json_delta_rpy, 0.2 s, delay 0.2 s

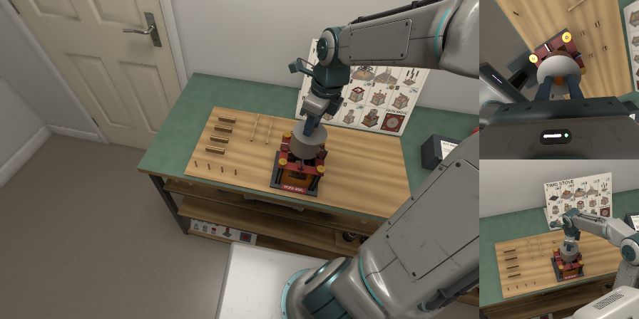R 463 59 244, 0 0 -100, 89 -46 0, 32. Camera -5 164 709, 57 11 -81, 19 -98 0

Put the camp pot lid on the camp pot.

{"arm": {"position": {"x": -0.1, "y": 1.0, "z": 17.8}}}
